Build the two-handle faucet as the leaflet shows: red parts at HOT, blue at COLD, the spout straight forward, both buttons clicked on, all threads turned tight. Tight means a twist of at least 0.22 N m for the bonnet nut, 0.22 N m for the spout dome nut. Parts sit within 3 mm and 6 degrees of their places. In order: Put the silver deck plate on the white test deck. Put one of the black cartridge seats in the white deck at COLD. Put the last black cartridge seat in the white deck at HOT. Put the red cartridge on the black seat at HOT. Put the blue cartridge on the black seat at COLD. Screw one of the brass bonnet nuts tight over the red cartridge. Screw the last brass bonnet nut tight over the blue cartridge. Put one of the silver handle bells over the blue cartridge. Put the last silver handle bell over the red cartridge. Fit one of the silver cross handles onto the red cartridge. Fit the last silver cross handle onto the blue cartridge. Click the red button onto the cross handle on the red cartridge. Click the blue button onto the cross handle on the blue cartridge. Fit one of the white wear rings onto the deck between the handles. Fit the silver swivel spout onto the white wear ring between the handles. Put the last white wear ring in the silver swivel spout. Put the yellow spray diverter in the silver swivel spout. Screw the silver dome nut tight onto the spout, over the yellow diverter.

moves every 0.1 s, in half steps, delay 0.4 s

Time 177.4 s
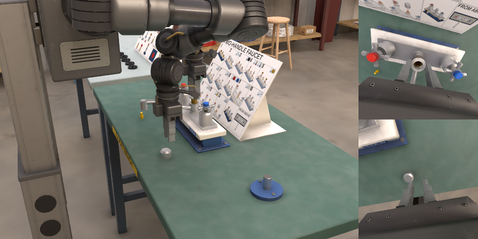C526 R486647519500600500536500407024e539552501 L508634575500600500535500406035e494536626

hold
hold
L500508500
L500514500
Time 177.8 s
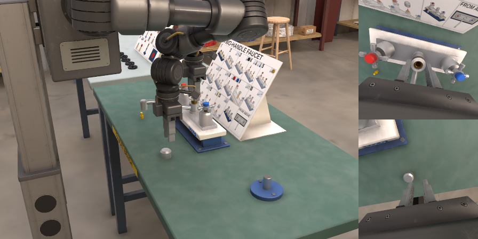C526 R486647519500600500536500407024e539552501 L508636575500600500535500406035e494538626

L500514500
L500510500
hold
hold
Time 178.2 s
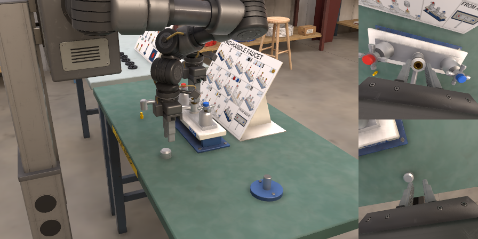C526 R486647519500600500536500407024e539552501 L508638575500600500535500406035e494538626

L499500501500500500510
L500500500500500500508
L500500500
hold
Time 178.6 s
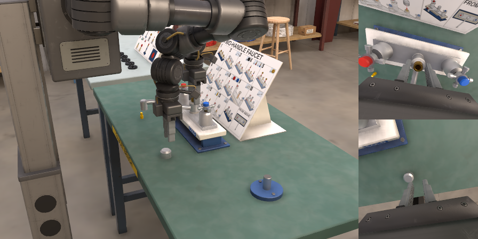C526 R486647519500600500536500407024e539552501 L508639575500600500535500406035e494540626

L500496500
L499476501
L496452501500500500486
L480438510
L459438521
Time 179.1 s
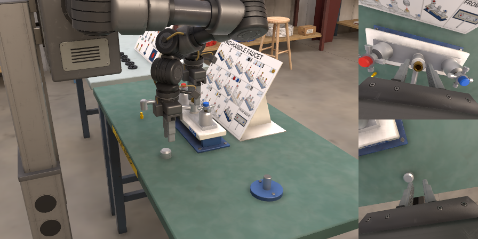C526 R486647519500600500536500407024e539552501 L508639575500600500535500406043e494540626

L432464538e475466544
L413494549e470488554
L404522552
L407536552
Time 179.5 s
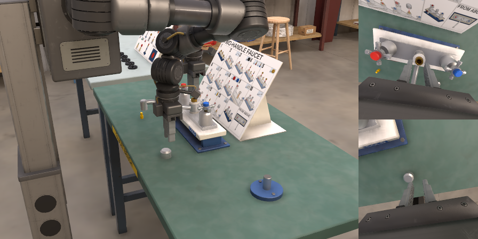C526 R486647519500600500536500407024e539552501 L506631576501600500535500406029e493534628

L408546551
L410550549
L413556547
L414562545
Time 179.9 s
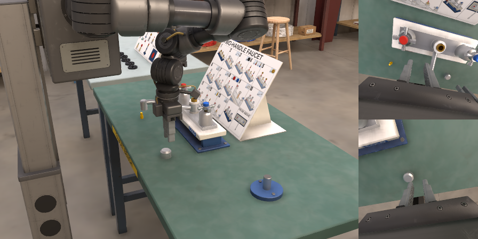C526 R486647519500600500536500407024e539552501 L490628585501600500535500406029e487531639

L426570540
L440574532e451576539
L462564521
L482548510
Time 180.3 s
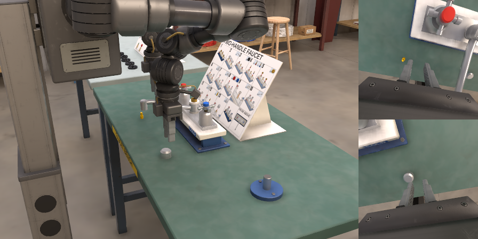C526 R486647519500600500536500407024e539552501 L470639596500600500535500406029e480543650

L497526503
L500508500
hold
hold
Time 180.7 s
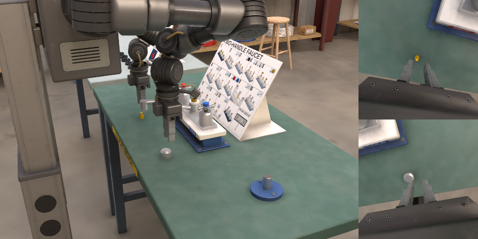C526 R486647520500600500536500407024e539552501 L458653603500600500535500406029e471559658

L500512500
L501522499
L500524500
L500518500
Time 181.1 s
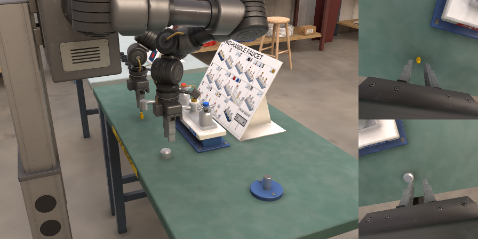C526 R486647519500600500536500407024e539552501 L457657604500600500535500406029e469562659

L500512500
hold
hold
L499498499500500500471
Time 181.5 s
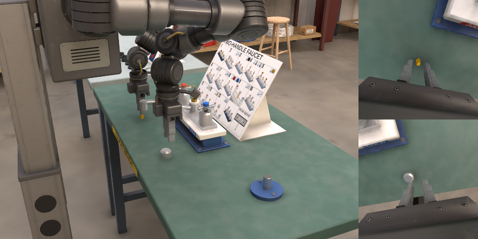C526 R486647519500600500536500407024e539552501 L457660604500600500535500406029e467565659

L499500499
hold
hold
hold
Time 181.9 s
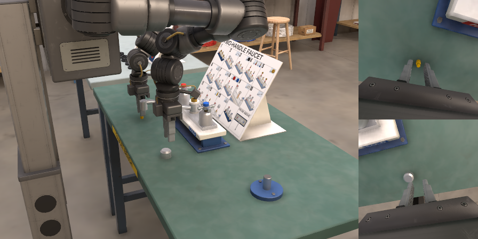C526 R486647519500600500536500407024e539552501 L457662604500600500535500406029e466566659

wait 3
L510482493
L523462487
L545448475
L564444464
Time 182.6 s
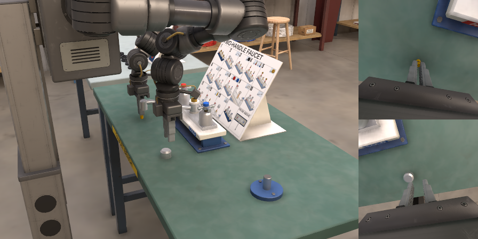C526 R486647519500600500536500407024e539552501 L457662603500600500535500406007e467566659

L577442457
L580444457
L580442457e543434455
L577444457e538436455
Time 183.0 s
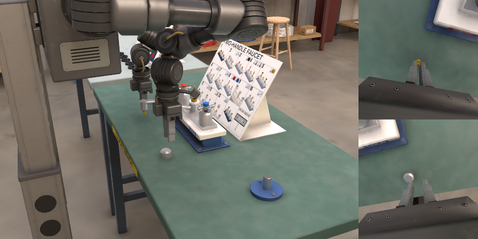C526 R486647519500600500536500407024e539552501 L462655601500600500535500406007e472560655

L577446457e532444458
L579446456e526448460
L583446455e525450456
L581452456e524456452
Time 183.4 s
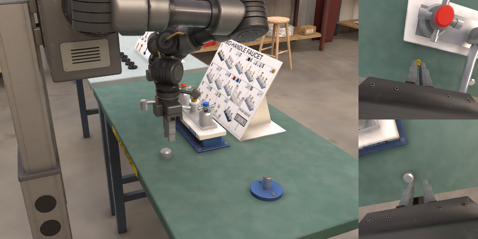C526 R486647519500600500536500407024e539552501 L479643592500600501535500406007e483547645

L568468462
L554486470
L535504482
L516514494
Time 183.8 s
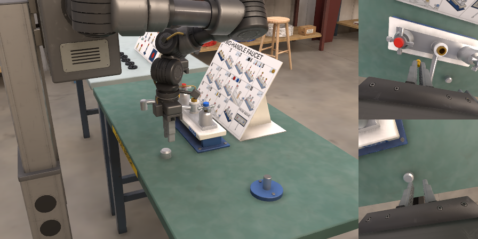C526 R486647519500600500536500407024e539552501 L496631582500600500535500406007e489535636

L504512499
hold
hold
hold
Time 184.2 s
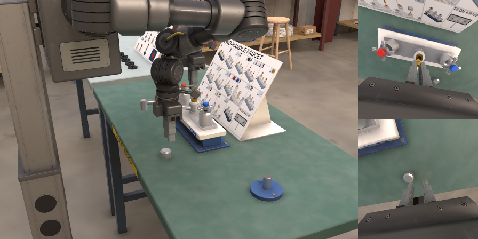C526 R486647519500600500536500407024e539552501 L508627575500600501535501406007e493532628

L497502500
L497504500
L500506500
L500504500
